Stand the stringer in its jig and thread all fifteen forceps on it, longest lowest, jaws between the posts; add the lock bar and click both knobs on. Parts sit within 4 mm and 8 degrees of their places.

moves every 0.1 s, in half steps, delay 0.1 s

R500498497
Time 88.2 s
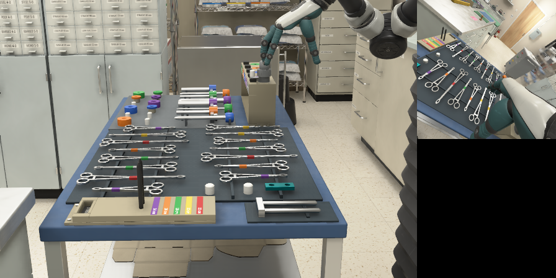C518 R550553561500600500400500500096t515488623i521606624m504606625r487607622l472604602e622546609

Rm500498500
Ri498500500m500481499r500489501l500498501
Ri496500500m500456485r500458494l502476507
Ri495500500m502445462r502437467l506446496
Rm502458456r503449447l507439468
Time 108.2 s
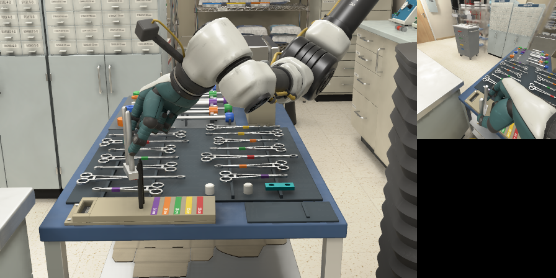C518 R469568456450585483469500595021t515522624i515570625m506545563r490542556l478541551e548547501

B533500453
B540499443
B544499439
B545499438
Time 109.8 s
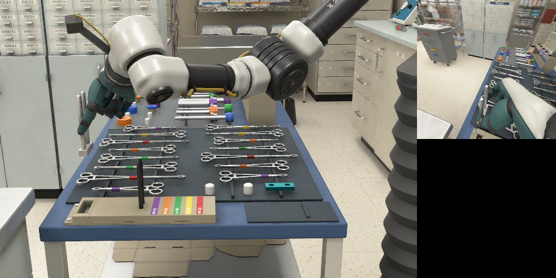C518 R444568484447585500500500600021t515522624i515570625m506545563r490542556l478541551e534547502

R504494502
hold
hold
hold
hold
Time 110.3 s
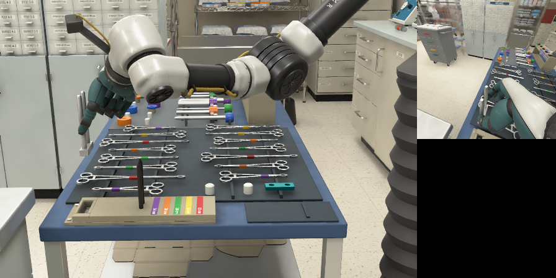C518 R445568484447585500500500600021t513522624i515570625m506545563r490543556l478541551e534547502

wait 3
R504498499
R503504495
R506518482
R505532469
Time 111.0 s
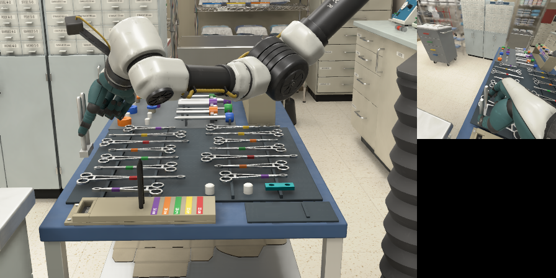C518 R445569483447585500500500600021t513522624i515570625m506545563r490543556l478541551e535547502

R508548454500502503500
R504554446500504503500
R506558448
R505554456500502503500
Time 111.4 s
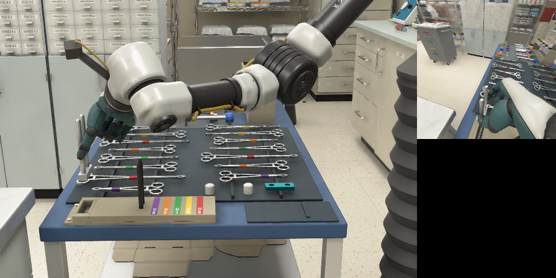C518 R445577476447584501502500600021t513522624i515570625m506545563r490543556l478541551e537548494

R505544472t503523494
R506530485
R503516495
R504506499
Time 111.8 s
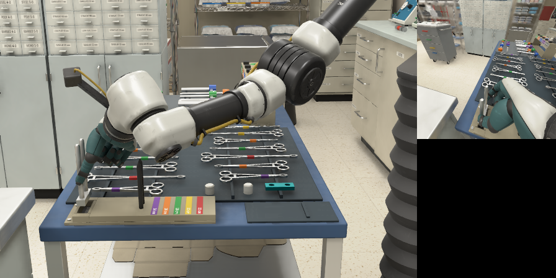C518 R445587470446584502503500600021t514522624i515570625m506545563r490543556l478541551e539546486

hold
hold
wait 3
R503494503
hold
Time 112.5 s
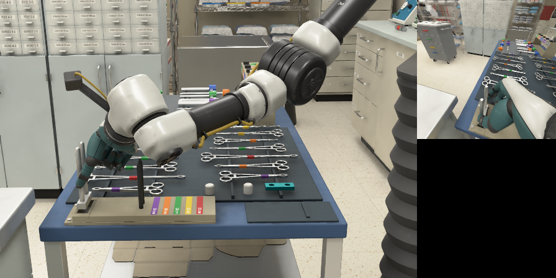C518 R445588470446584501502500600021t514522624i515570625m506545563r490543556l478541551e539546485

hold
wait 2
R504498502t504524494
R504500502
R504502502
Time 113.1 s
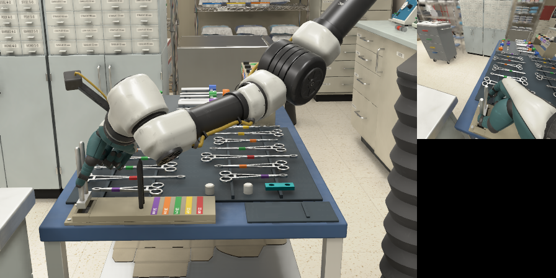C518 R445588470446584501502500600021t514522624i515570625m506545563r490543556l478541551e539546485

R503502500
R503504500
R504504499
R504504499
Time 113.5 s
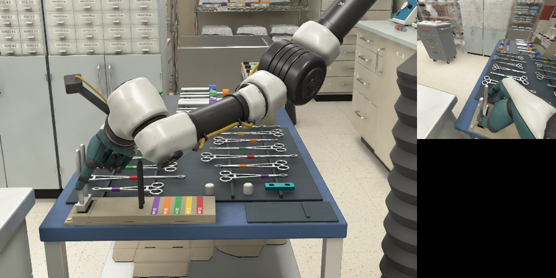C518 R445590470446584501502500600021t515522624i515570625m506545563r490543556l478541551e539546485

R504506499
R503494500
hold
R501494502
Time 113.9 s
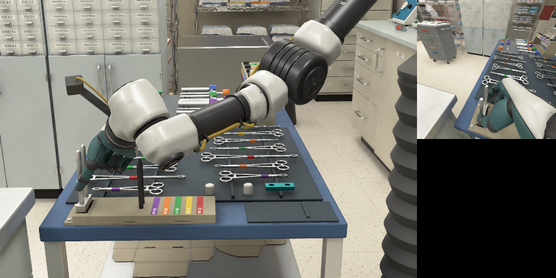C518 R446590470445584501502500600021t516522624i515571625m506545563r490543556l478541551e540546485

Rt501523494
hold
hold
R504496499
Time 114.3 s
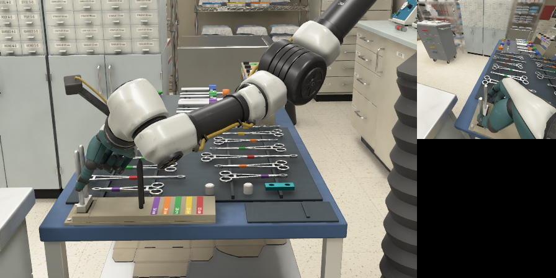C518 R445590470446584501502500600021t515522624i515570625m506545563r490543556l478541551e540546485

R505498496
R507500499499500498500
R507498505
R505498509
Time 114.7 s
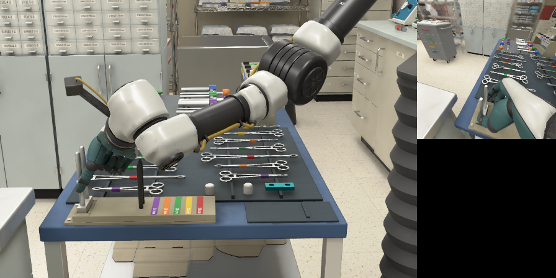C518 R446590469446584501502500600021t515522624i515570625m506545563r490543556l478541551e540546484

R499496508
R498496504
R497496500
R502496496
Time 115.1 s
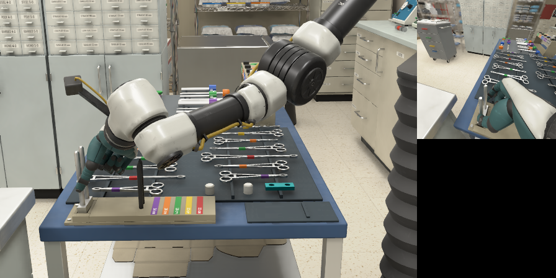C518 R445590470446584500502501600021t515522624i515570625m506545563r490543556l478541551e539546485

R506496495
R507496499
R505496503
hold
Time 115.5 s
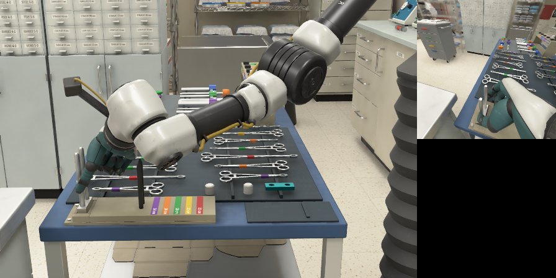C518 R445591469446584501502501600021t515522624i515570625m506545563r490543556l478541551e539546484

R503494503
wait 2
R504496502
R504500502
R504504502
R504506502
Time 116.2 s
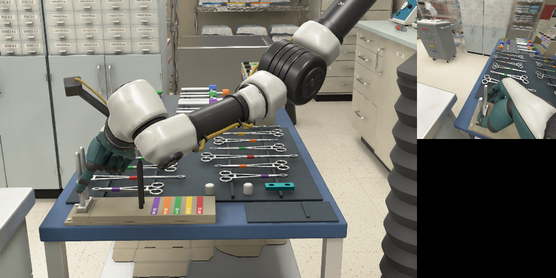C518 R445591470446584501502501600021t515522624i515570625m506545563r490543556l478541551e539546485

R503504500
R503504500
R503502500
hold
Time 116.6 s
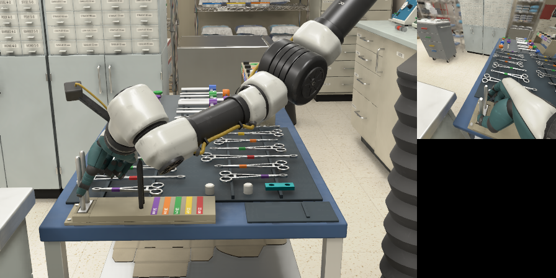C518 R445592469446584501502501600021t515522624i515570625m506545563r490543556l478541551e540546484

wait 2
Rt501512497i502488497
Rt499500500i500499500
Rt500498500i500502500
Rt500496500i500504500
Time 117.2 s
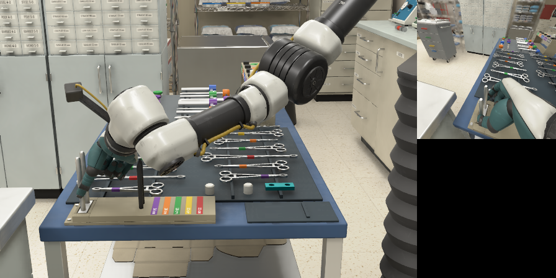C518 R445593469446584501502501600022t514521624i515571625m506545563r490543556l478541551e540545484

Rt500492500i500509500m500499503r500499502l500499502
Rt501492500m500499507r500498506l500499504
Rt501496500m500498507r500499505l500499503
R504496502m500500506r500499503l501499505
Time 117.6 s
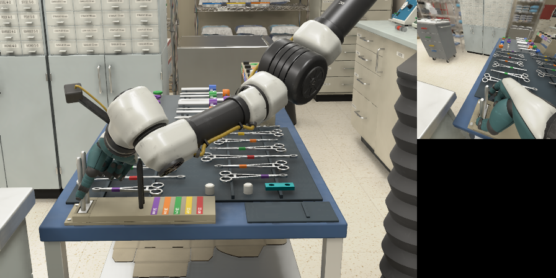C518 R445593469446584501502501600033t514513624i515579625m506544566r490541558l478541553e540545484

R504494502t500501500m500500505r500500502
R507488502r500500502l501499504
R514476501r500500502l500500502
R521464500m500500501r500500502
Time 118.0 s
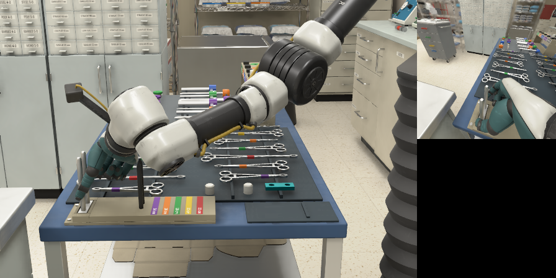C518 R446593470446584501502500600034t515513624i515580625m506543573r490541562l479539558e540546484

R528450500r500500502l500500501
R531436500r500500502
R527424501
R517416501
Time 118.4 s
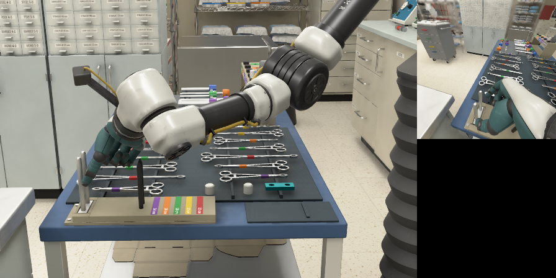C518 R450585469446584501502501600034t515513624i515580625m506543574r490541565l479539559e541549488

R508424501r500500501
R503444500
R503470500
R501486502
